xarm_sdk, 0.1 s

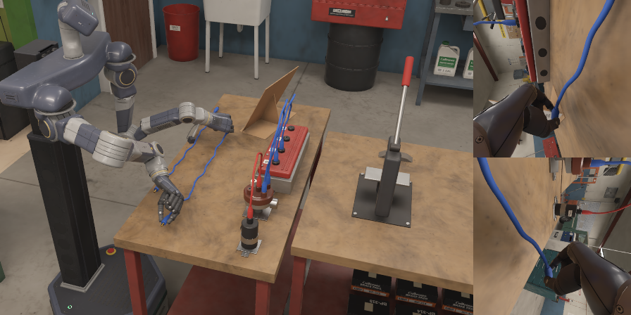R 453 -251 69, -1 -80 -60, 100 -1 0, 4, tips 15 32 124, 16 59 125, 7 45 63, -10 42 56, -22 42 51. L 458 398 53, 5 79 -60, -100 6 0, 4, tips 15 -34 124, 15 -61 125, 7 -45 63, -10 -42 56, -22 -41 51. Base. Camera 1040 -1425 1137, -24 81 -54, 96 29 1
right.set_servo_cartesian([453.3, -250.9, 68.7, -179.5, 53.1, 89.9])
right.set_gripper_position(38)
right.move_thumb(15.1, 32.3, 124.4)
right.move_index(15.8, 58.5, 125.5)
right.move_middle(6.9, 44.6, 63.1)
right.move_ring(-9.9, 42.2, 55.7)
right.move_little(-22.1, 41.8, 50.8)
left.set_servo_cartesian([457.7, 398.3, 53.4, 179.9, 52.8, -93.6])
left.set_gripper_position(32)
left.move_thumb(15.0, -34.4, 123.7)
left.move_index(15.5, -60.8, 125.0)
left.move_middle(6.7, -45.1, 63.2)
left.move_ring(-9.9, -42.2, 56.0)
left.move_little(-21.8, -41.2, 51.2)
base.move(0.0, 0.0, 0.0)

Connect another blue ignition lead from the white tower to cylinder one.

right.set_servo_cartesian([454.9, -248.9, 76.8, -182.4, 51.4, 86.4])
right.set_gripper_position(0)
right.move_thumb(16.6, 46.8, 119.8)
right.move_index(18.5, 42.7, 119.4)
right.move_middle(6.9, 44.6, 62.9)
right.move_ring(-10.0, 42.4, 55.5)
right.move_little(-21.8, 41.8, 50.7)
left.set_servo_cartesian([460.1, 398.5, 62.6, 183.0, 51.6, -89.4])
left.set_gripper_position(0)
left.move_thumb(16.1, -48.9, 119.1)
left.move_index(17.5, -46.8, 120.3)
left.move_middle(6.7, -45.1, 63.1)
left.move_ring(-9.9, -42.4, 55.6)
left.move_little(-21.1, -40.4, 51.9)
